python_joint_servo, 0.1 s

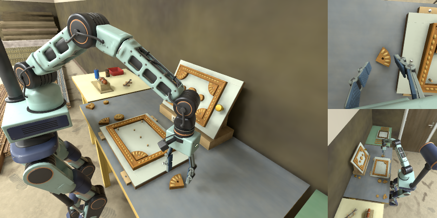R joints 57 55 1 70 -2 55 -74, 372 -520 52, -1 -1 -100, -33 94 0, 73. Torso joints 387. Base. Camera 69 -837 558, 50 71 -49, 83 -56 4
arm.servo_j([0.997, 0.959, 0.021, 1.215, -0.035, 0.967, -1.298])
arm.gripper.move(0.073)
torso.move(0.387)
base.move(0.000, 0.000, 0.000)

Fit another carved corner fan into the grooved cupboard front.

arm.servo_j([1.006, 0.975, 0.031, 1.212, -0.031, 0.954, -1.313])
